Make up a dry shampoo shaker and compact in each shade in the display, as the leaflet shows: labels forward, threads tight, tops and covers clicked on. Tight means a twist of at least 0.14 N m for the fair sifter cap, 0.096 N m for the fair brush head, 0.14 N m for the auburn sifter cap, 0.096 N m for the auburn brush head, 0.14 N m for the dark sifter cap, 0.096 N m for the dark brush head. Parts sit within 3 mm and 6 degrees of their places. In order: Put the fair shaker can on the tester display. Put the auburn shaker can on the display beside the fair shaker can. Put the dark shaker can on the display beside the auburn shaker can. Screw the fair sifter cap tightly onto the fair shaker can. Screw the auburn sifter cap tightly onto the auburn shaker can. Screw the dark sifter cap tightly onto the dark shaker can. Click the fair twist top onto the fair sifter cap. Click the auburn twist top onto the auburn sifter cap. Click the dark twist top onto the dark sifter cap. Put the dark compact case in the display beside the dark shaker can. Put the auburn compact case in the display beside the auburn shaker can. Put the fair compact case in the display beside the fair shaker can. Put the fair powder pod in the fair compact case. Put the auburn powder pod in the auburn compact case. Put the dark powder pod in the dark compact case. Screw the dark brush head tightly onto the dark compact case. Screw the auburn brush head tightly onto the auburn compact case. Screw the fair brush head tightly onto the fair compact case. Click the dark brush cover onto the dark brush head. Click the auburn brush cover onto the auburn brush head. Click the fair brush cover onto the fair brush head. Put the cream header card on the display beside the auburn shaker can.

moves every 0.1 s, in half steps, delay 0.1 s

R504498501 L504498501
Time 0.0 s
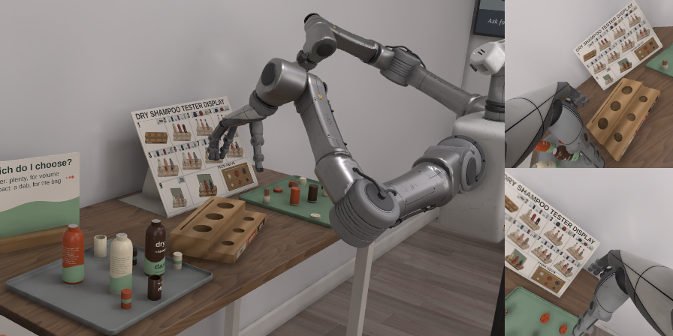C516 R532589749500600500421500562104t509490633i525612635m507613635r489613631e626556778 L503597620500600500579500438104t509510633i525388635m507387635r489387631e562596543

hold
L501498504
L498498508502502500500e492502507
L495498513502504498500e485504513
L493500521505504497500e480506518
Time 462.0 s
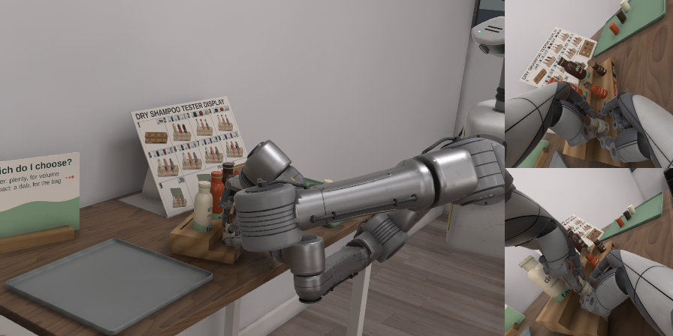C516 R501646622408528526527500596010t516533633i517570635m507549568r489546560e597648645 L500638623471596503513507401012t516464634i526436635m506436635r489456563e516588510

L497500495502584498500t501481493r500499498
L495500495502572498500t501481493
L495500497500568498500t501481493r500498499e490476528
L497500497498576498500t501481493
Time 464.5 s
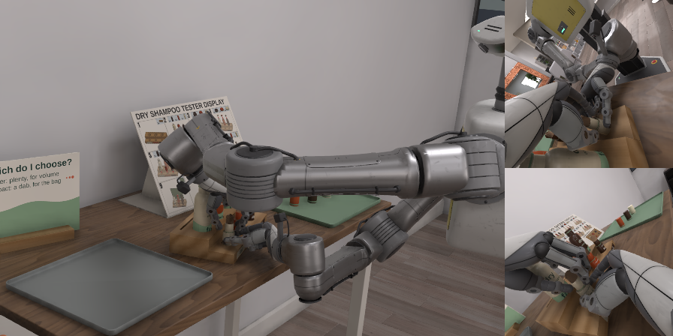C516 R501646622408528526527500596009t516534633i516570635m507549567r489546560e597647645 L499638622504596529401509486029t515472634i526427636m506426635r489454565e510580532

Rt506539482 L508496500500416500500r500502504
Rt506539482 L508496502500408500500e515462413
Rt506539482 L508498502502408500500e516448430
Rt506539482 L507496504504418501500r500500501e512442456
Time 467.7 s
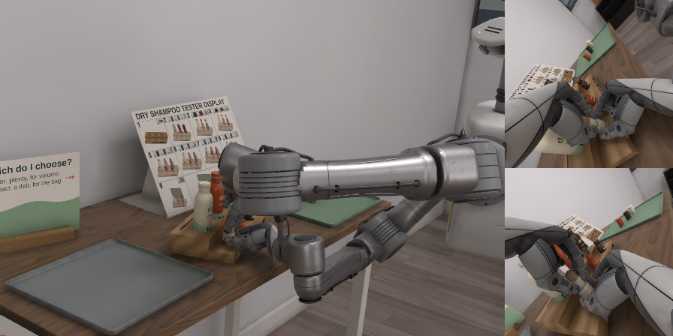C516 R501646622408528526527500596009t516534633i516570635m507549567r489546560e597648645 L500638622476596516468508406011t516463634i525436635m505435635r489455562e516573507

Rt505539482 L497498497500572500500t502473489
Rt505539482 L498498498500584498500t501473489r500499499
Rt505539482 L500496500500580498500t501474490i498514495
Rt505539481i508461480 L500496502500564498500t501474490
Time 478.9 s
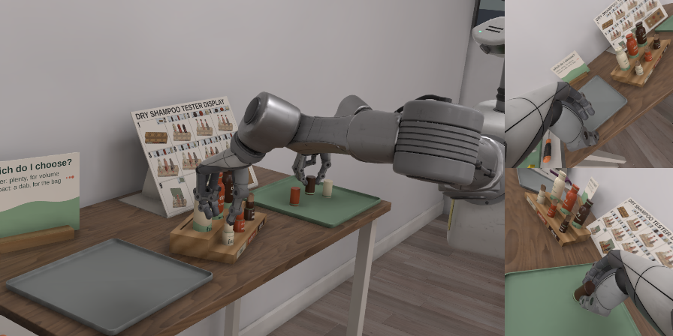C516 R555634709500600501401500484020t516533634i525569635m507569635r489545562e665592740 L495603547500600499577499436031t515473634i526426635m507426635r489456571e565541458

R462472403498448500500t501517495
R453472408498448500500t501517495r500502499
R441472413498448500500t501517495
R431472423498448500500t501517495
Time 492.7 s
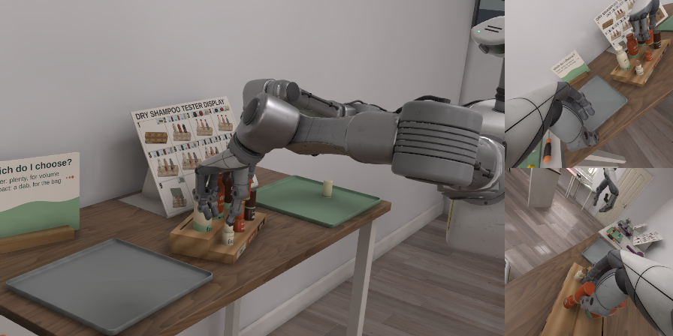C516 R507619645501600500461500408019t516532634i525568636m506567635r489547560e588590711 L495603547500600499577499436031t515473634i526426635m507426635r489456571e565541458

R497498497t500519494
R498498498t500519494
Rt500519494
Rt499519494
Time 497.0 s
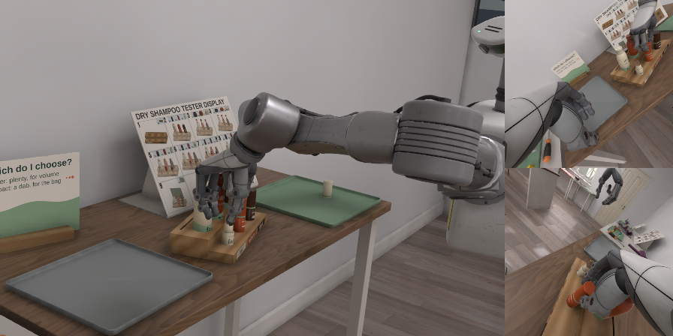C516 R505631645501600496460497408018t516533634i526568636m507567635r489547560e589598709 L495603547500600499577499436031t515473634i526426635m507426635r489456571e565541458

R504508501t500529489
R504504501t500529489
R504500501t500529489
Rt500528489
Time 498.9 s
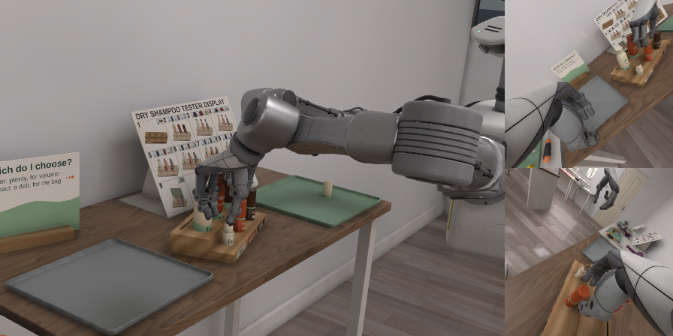C516 R506625646501600496461497408038t514523634i526578636m507578635r489545568e590594712 L495603547500600500577499436031t515473634i526426635m507426635r489456571e565541458

R566502588e569498556
R568512591
R566514590502500498500
R566516590
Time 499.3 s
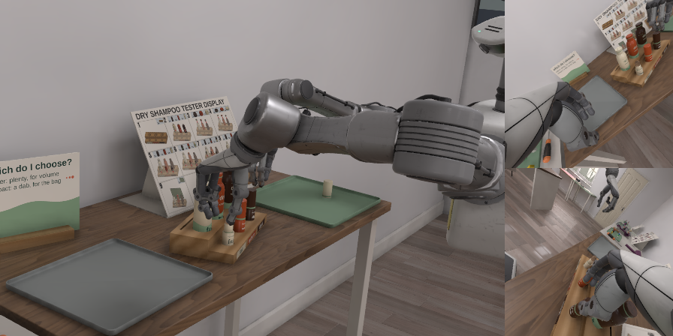C516 R518620663500600497460497408038t514524634i526578636m507578635r489543571e605593724 L495603547500600500577499436031t515473634i526426635m507426635r489456571e565541458

R568516591
R567518593
R567516593
R567516593502498500500
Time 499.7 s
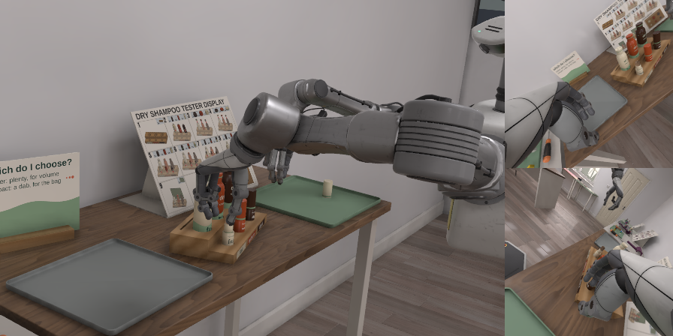C516 R533624684500600498460498408038t514524634i526578636m507578635r489543571e622593733 L495603547500600500577499436031t515473634i526426635m507426635r489456571e565541458

R568516591
R568516591
R566516590e568482517
R566516590
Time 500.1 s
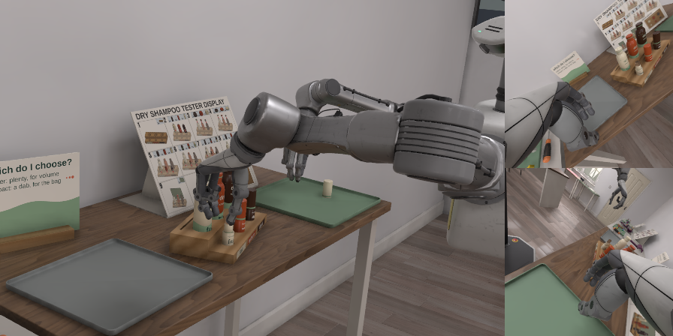C516 R546627703499600498461498408038t514524634i526578636m507578635r489543571e639592738 L495603547500600500577499436031t515473634i526426635m507426635r489456571e565541458

R566516590502500498500
R566516590
R566514588
R564514588
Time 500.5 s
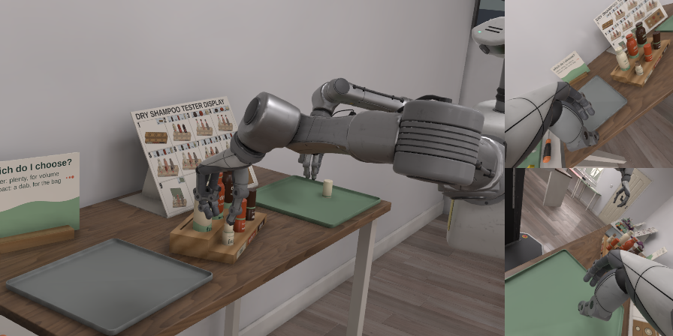C516 R560631722499600499461499408038t514524634i526578636m507578635r489543571e653588741 L495603547500600499577499436031t515473634i526426635m507426635r489456571e565541458

R557514576502500498500
R540510552
R524504530
R513500515
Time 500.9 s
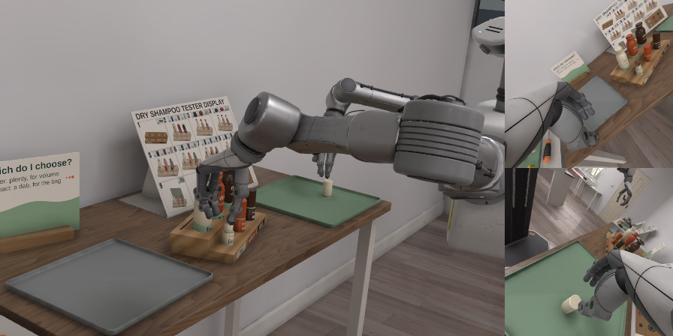C516 R571634738499600500461499408038t514524634i526578636m507578635r489543571e661586741 L495603547500600499577499436031t515473634i526426635m507426635r489456571e565541458

R507500508
R503500503
hold
R502498498
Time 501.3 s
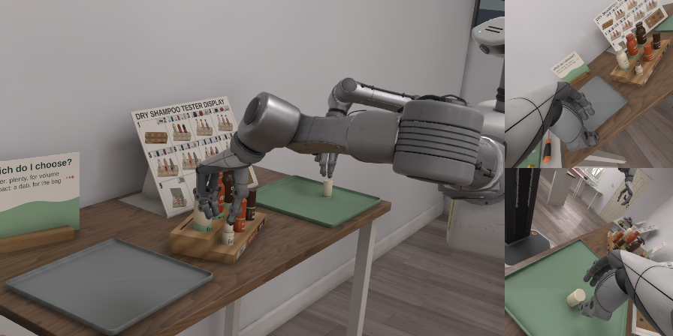C516 R572634740500600500461500408038t514524634i526578636m507578635r489543571e662586741 L495603547500600499577499436031t515473634i526426635m507426635r489456571e565541458

R502498498
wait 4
R501498496
hold
hold
hold
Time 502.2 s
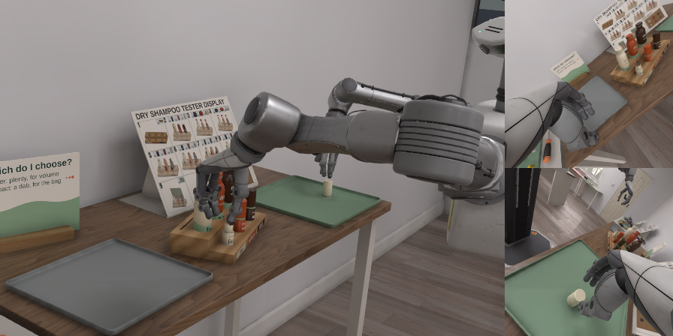C516 R572634740500600500461500408038t514524634i526578636m507578635r489543571e662586741 L495603547500600499577499436031t515473634i526426635m507426635r489456571e565541458

R500508498
R498522498
R500534498
R500540498e497516497
R502536498e498512498
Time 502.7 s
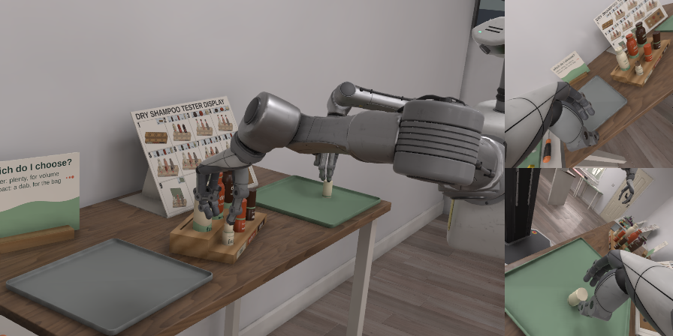C516 R572638740500600500461500408038t514524634i526578636m507578635r489543571e662588741 L495603547500600499577499436031t515473634i526426635m507426635r489456571e565541458

R502524498
R502512498
hold
hold
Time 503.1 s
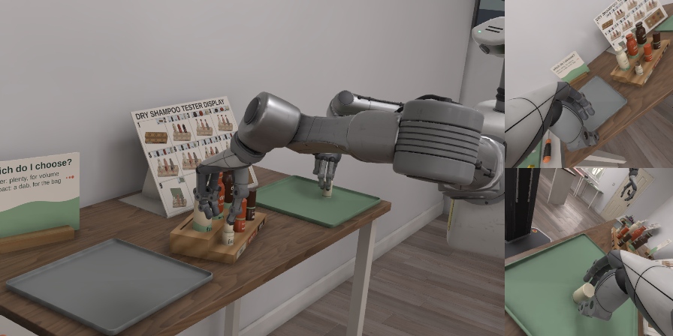C516 R572644740500600500461500408038t514524634i526578636m507578635r489543571e662590740 L495603547500600499577499436031t515473634i526426635m507426635r489456571e565541458

hold
R502500498t500502500i500496500m500497500
R502502498t501506500i500493500m500494500
Rt501509501i500490500m500491501
R500500498500502500500t502510501i500494500m500495500
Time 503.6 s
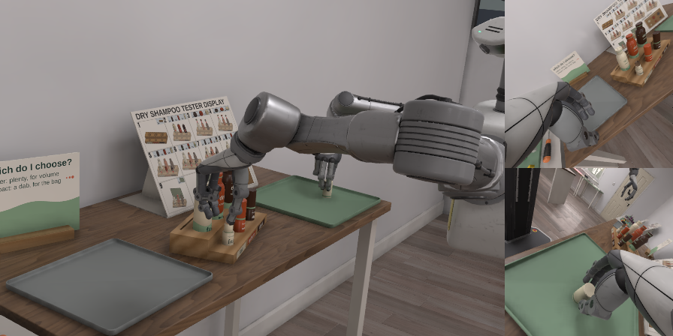C516 R572645740500600500461500408030t515527634i526573636m507573635r489543571e662590740 L495603547500600499577499436031t515473634i526426635m507426635r489456571e565541458

Rt500503500i500494500m500495500
Rt500502499i500497499m500497499
Rt501510497i499494498m500494498r500500498
Rt502519494i498492497m499492496r500500497
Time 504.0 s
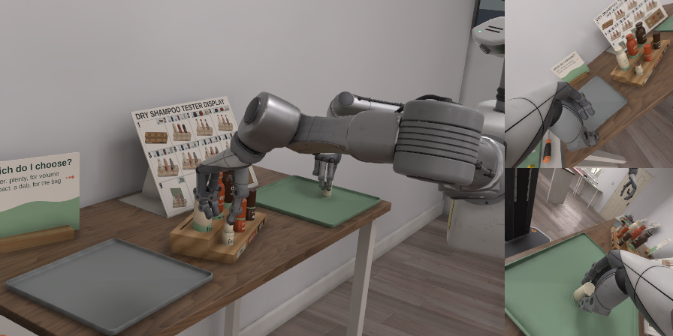C516 R572645739500600500460500408022t515530635i526568636m507569636r489543571e662590740 L495603547500600499577499436031t515473634i526426635m507426635r489456571e565541458

Rt502521493i498491497m499491496r500500497
R502494498t502520493i498490497m499490496r500500497
R500476492t501519494r500500497
R494456480500498500500t501519495r500500497
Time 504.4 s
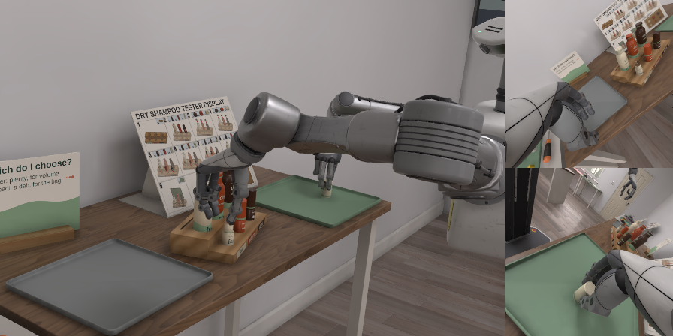C516 R572644739500600500460500408019t516533634i525568635m506568635r489543567e662590740 L495603547500600499577499436031t515473634i526426635m507426635r489456571e565541458

R483452447t501519495r500500497
R470460413500498500500t501519494r500501497
R462470393t501519494r500501497
R461478391500498502500t501519494
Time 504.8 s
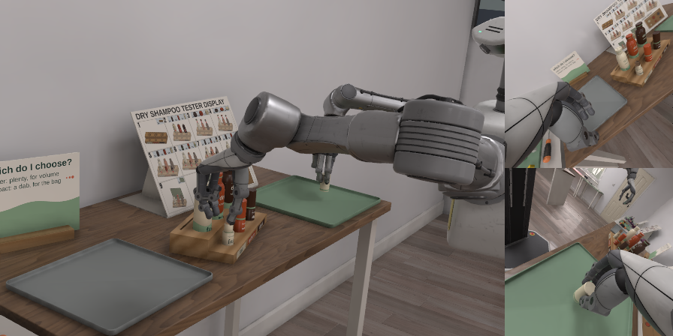C516 R567636727500600500461501408019t516532634i525568635m506568635r489544563e660588741 L495603547500600499577499436031t515473634i526426635m507426635r489456571e565541458

R463482391t501519494r500501498e460512497
R461482391498498502500t501519494e448510497
R461482389t501519494r500501499
R461484389498498502500t500519494m501491497r500502499
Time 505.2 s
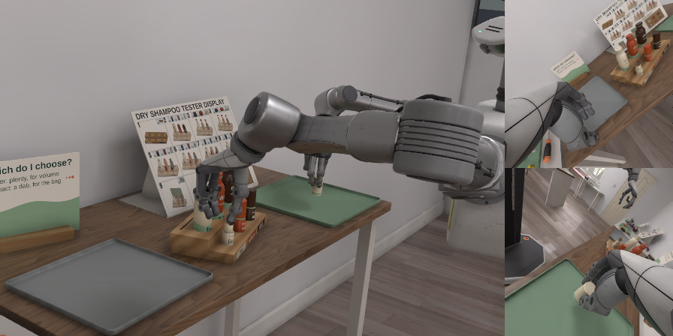C516 R559632704500600500463501407019t516532634i525568635m506568635r489545561e652590740 L495603547500600499577499436031t515473634i526426635m507426635r489456571e565541458

R459482390500498502500t500519494
R458482392t500519494
R454482395500498502500t500519494
R447484398498496502500t500519494
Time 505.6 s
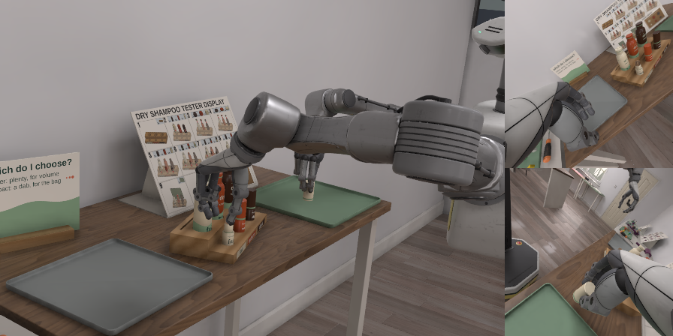C516 R550629681500600501464501407019t516532634i526568635m507568635r489547560e638594738 L495603547500600499577499436031t515473634i526426635m507426635r489456571e565541458

R437482404t500519494
R430482409500498502500t500519494
R425482414t500519494
R423482415500498502500t500519494
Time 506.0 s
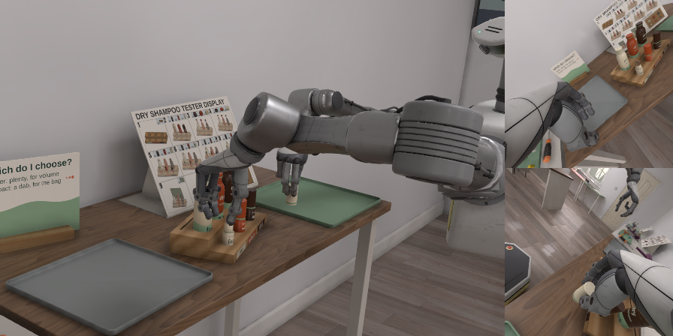C516 R536626661500600500466500406019t516532634i526568635m507568635r489547560e617596730 L495603547500600499577499436031t515473634i526426635m507426635r489456571e565541458

R422482419t500519494
R422482419500498502500t500519494
R422482419500498502500t500519494
R419482421t500519494
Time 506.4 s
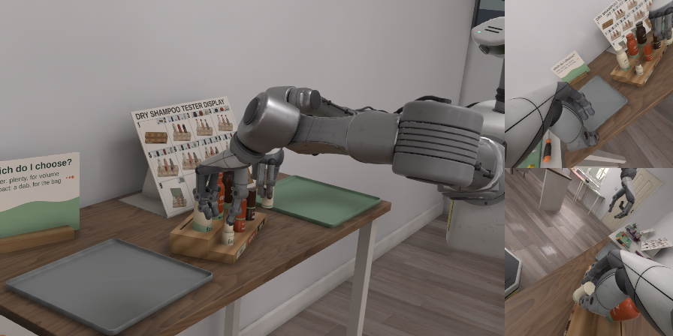C516 R520622644501600500467501405019t516532634i526568635m507568635r489547560e597595718 L495603547500600499577499436031t515473634i526426635m507426635r489456571e565541458

R419482421499498504500t500519494
R425482424t500519494
R443486442t500519494
R465490466500500502500t500519494
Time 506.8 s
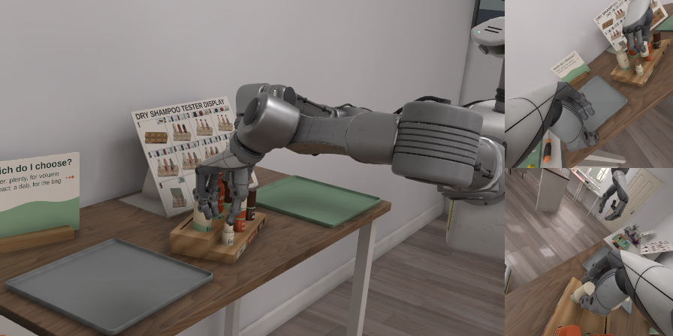C516 R503619627501600500469500405019t516532634i526568635m507568635r489547560e580591701 L495603547500600499577499436031t515473634i526426635m507426635r489456571e565541458

R481494484t500519494
R490496492t500519494
R495496495t499519494
R498498498500500502500t499519494i499490497
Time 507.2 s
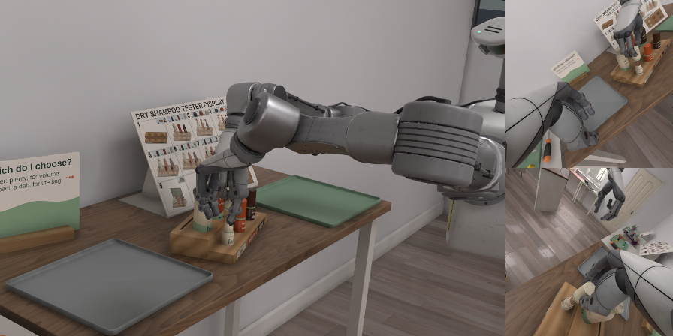C516 R499618623500600500469500405019t516532634i526568635m507568635r489547560e575589694 L495603547500600499577499436031t515473634i526426635m507426635r489456571e565541458

R500498498t499519494
Rt499519494
Rt499519494
Rt499519494
Rt499519494
Rt499519494
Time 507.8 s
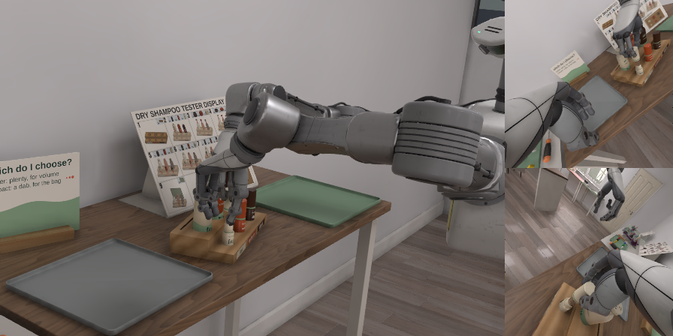C516 R499618622500600500469500405019t516532634i527567635m507568635r489547560e575589694 L495603547500600499577499436031t515473634i526426635m507426635r489456571e565541458

Rt499519494
Rt499519494
R503498503t499519494
Rt499519494
R503498503t500519494
Rt500519494
Rt500519494
Rt500519494
R505502503t501527489i497486495m499487494
R507510506498500502500t501529489i497485495m499486494
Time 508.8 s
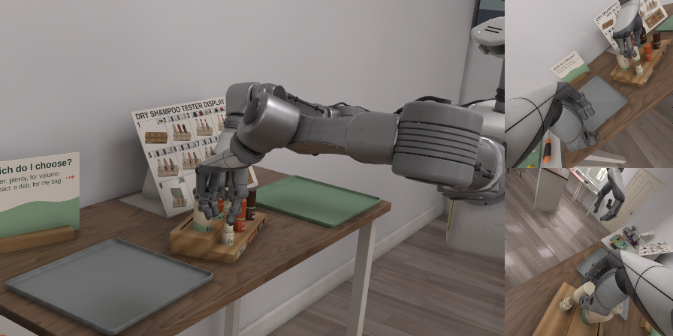C516 R499618623500600500469500405019t516532634i527567635m507568635r489547560e575589694 L495603547500600499577499436031t515473634i526426635m507426635r489456571e565541458

R505518505t501530488i497484494m499484493
R503520503t501529488
R504522501t501530488
R504524501t501530489e500508498
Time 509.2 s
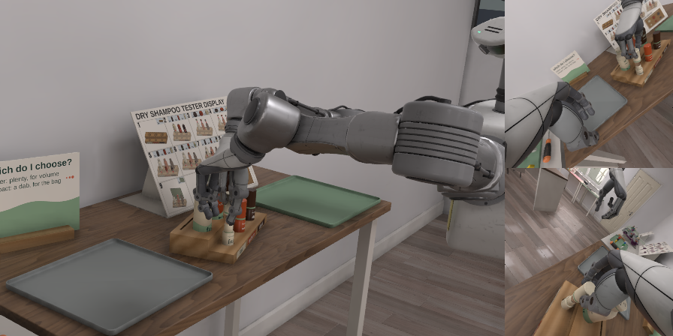C516 R499621624499600499469499405018t516533634i527567635m507568635r489547560e576591695 L495603547500600499577499436031t515473634i526426635m507426635r489456571e565541458

R502526500t501530489
R502526502t501529489i496484495m499485494
R504528501t501528489i496485495m499486494
R504526501t501527490
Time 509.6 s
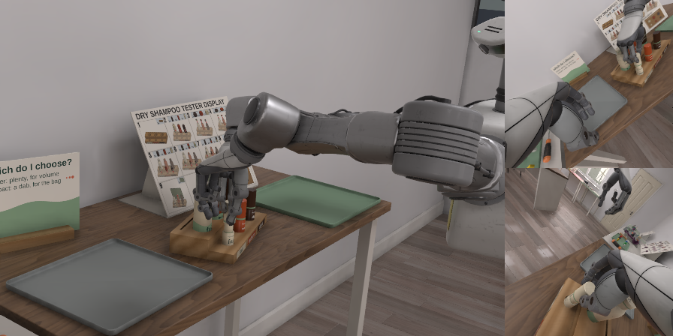C516 R499627624499600499469499405018t516533634i527567635m507568635r489547560e577594695 L495603547500600499577499436031t515473634i526426635m507426635r489456571e565541458

R502520500t501526491i497486496m499487495
R502512500t501525491
R504510501t500524491i498487495m499488495
R504510501t500522492i498488495
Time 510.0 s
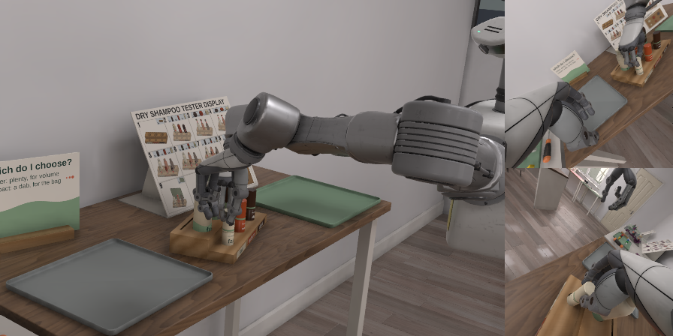C516 R499632623499600499469499405019t516533634i526567636m507568636r489547560e577596695 L495603547500600499577499436031t515473634i526426635m507426635r489456571e565541458

R503512503t500521493i498488496m500489496
Rt501525491i497487496m500488495
R503506503t501530489i497485495m500486495
R503498503t501530488m499486494
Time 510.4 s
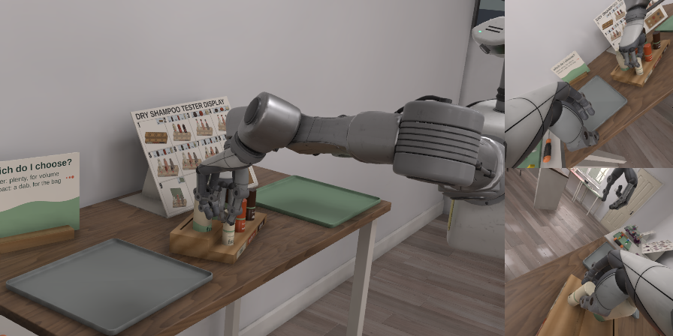C516 R499632623499600499469498405018t516533634i526567635m507567635r489547560e578597695 L495603547500600499577499436031t515473634i526426635m507426635r489456571e565541458

R503492503t501530488i497484494
R502488502t501530488
R502486500t501530488
R504490501t501530489
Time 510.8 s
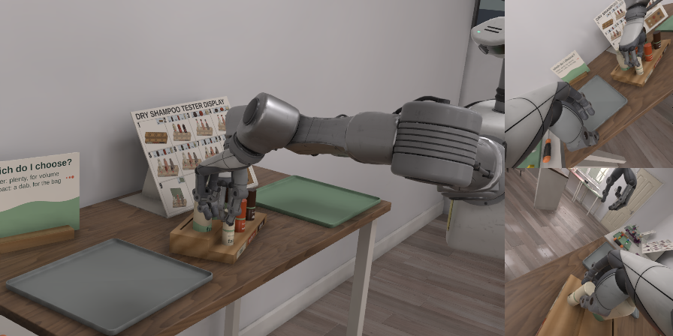C516 R499632624499600499469499405018t516533634i527567635m506567635r489547560e577597695 L495603547501600499577499436031t515473634i526426635m507426635r489456571e565541458

Rt501529489
Rt501528489i497485495
Rt501527490m500487495
R504498501500494500500t500526491i497486495m500488495
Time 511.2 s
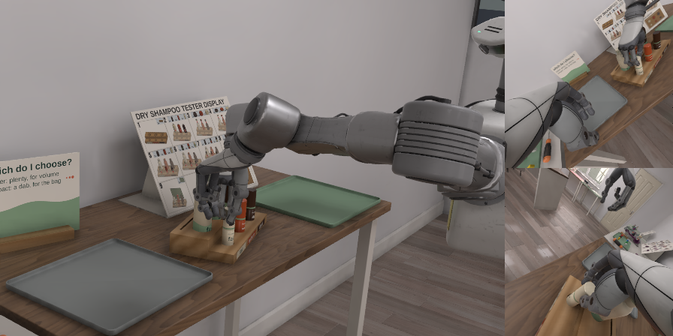C516 R499631624499600499469499405018t516533634i527567635m506567635r489547560e577596695 L495603547500600499577499436031t515473634i526426635m507426635r489456571e565541458

R504498501500486500500t500525491
R502500500500476500500t500524491i497487495
R502502500502468502500t500524492i497487496m500489496
R502502498500464500500t500524492
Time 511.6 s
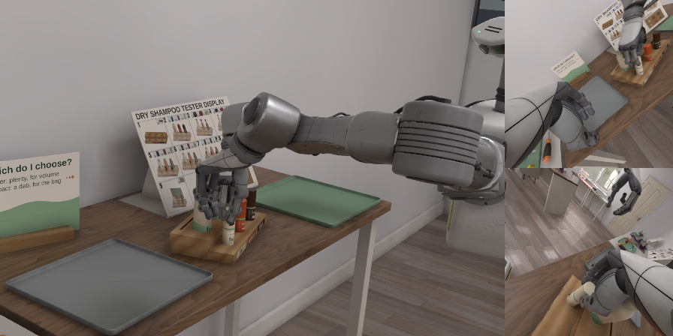C516 R499631624499600499481499402018t516533634i527567635m507568635r489547560e576595693 L495603547500600499577499436031t515473634i526426635m507426635r489456571e565541458

R502502500500464500500t500526491i497486495m500488495
R502502500500466500500t500525491m499488495
R502502500502470500500t500524491i497487495
R502500500502480500500t500523492i497488496m499489495
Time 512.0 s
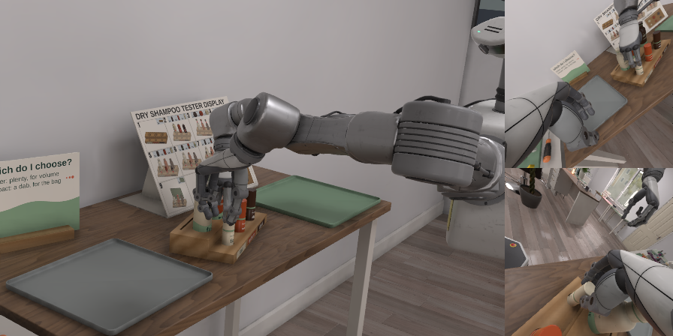C516 R499632623499600498506498400018t516533634i527567635m507567636r489547560e572593688 L495603547500600499577499436031t515473634i526426635m507426635r489456571e565541458

Rt500524492
R503498503500498500500t500526491i497486495m500488495
Rt500527490
Rt500526490
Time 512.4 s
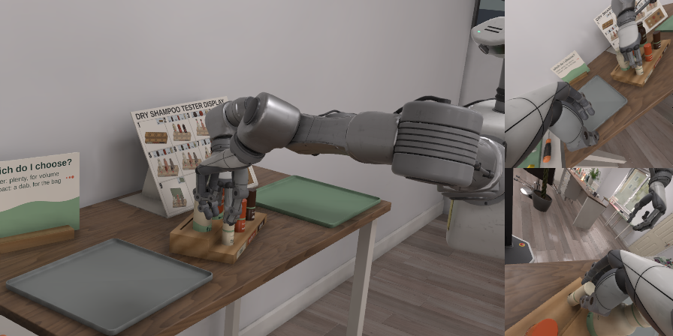C516 R499632624499600499513499401018t516533634i526567635m507567635r489547560e571592685 L495603547500600499577499436031t515473634i526426635m507426635r489456571e565541458

Rt500526490
Rt500514496i498493498m500494498
Rt500500501i500499500m500499500
Rt500499500i500501500m500501500
hold
Rt500500499i500501500m500501500
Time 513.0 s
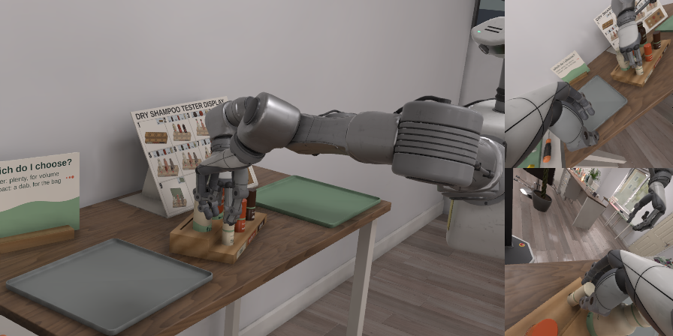C516 R499632623499600499513499401022t515530635i527568636m507568636r489547560e571592685 L495603547500600499577499436031t515473634i526426635m507426635r489456571e565541458

Ri500501500m500501500
Rt499496500i500505500m500505500
Rt499492499i499510499m500510499r500498505
R504488501t499493500
R504470501t499497500i499504500m500504500r500499506
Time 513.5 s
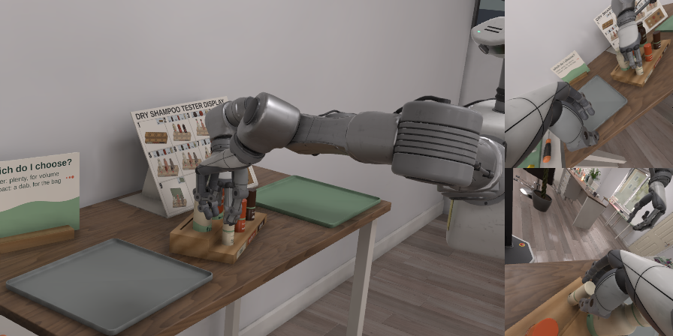C516 R499632624499600499513499401031t515527634i526573635m507574635r489546561e571592685 L495603547500600499577499436031t515473634i526426635m507426635r489456571e565541458

R502444500r500499506
R502418500r500499505e488450497
R504402501r500499504e486438497
R504398501r500499502
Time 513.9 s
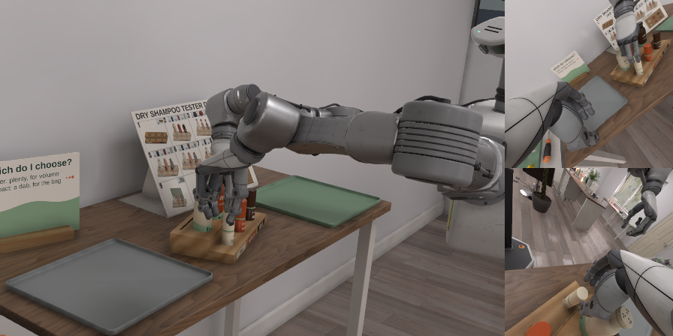C516 R499622623499600499513499401038t514523634i525578635m507578635r489544569e570586686 L495603547500600499577499436031t515473634i526426635m507426635r489456571e565541458

R504412499
R504434501
R503460503
hold
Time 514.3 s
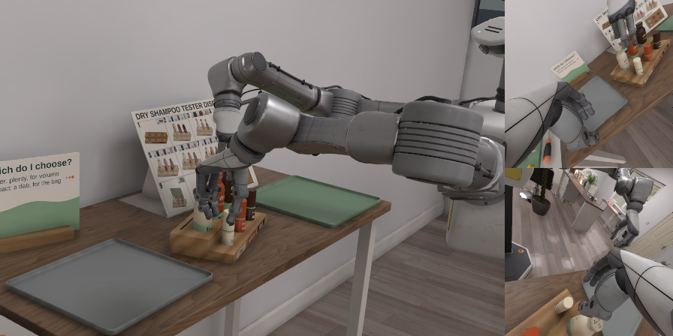C516 R499604623499600499513499401038t514523634i525578635m507578635r489543571e568576685 L495603547500600499577499436031t515473634i526426635m507426635r489456571e565541458

R502496500
hold
hold
B502503499
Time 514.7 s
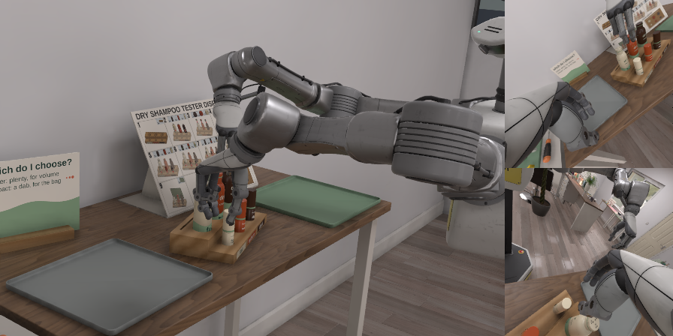C516 R499602624499600499513499401038t514523634i525577635m507578635r489543571e568575685 L495603547500600499577499436031t515473634i526426635m507426635r489456571e565541458

B507510495
R502498500 B515521489
B522532483
B529542478
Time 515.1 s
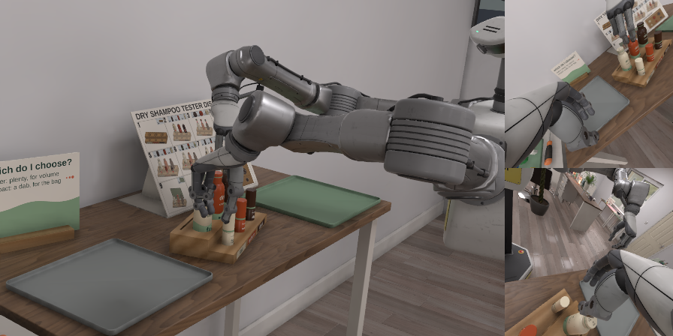C516 R496602624499600499511499401038t514523634i525577635m507578635r489543571e565575683 L491602547500600499576500435031t515473634i526426635m507426635r489456571e559541457

B534548475
B537552474
B537552473
B535550474
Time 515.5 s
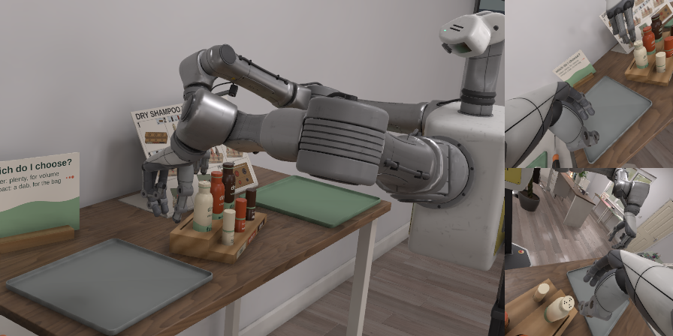C516 R477602622499600499504499400038t514523634i525577635m507578635r489543571e552575678 L467604546501600499571499430031t515473634i526426635m507426635r489456571e530541452

B531545476
B526538480
B520528486
B512517492
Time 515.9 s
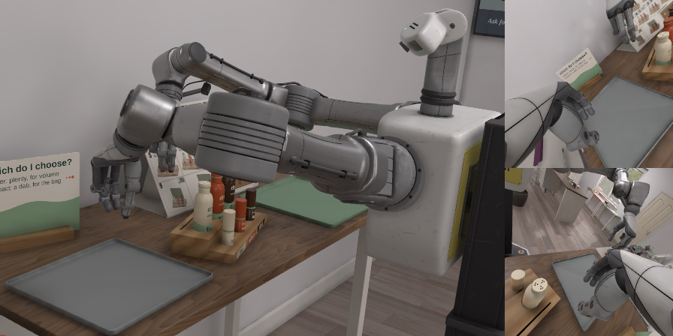C516 R460602623499600499497499400038t514523634i525577635m507578635r489543571e539575674 L445604548501600499566499425031t515473634i526426635m507426635r489456571e501541450

hold
hold
hold
hold
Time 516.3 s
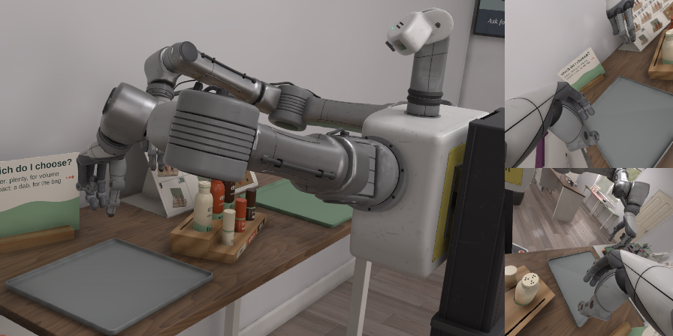C516 R457602624499600499496499400038t514523634i525577635m507578635r489543571e536575673 L441603549500600499565499424031t515473634i526426635m507426635r489456571e495541449

hold
hold
hold
hold
